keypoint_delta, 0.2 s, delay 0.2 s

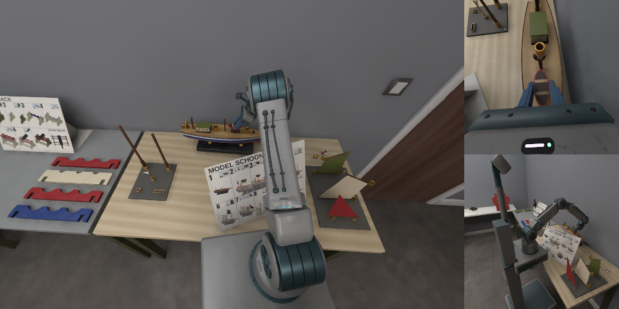R 18 629 704, -56 83 5, 9 0 100, 30. Base. Head -7 51. Camera 801, 0 78 63, 100 0 0

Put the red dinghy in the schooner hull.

R502513500501498531496498472 B500500500 E500499
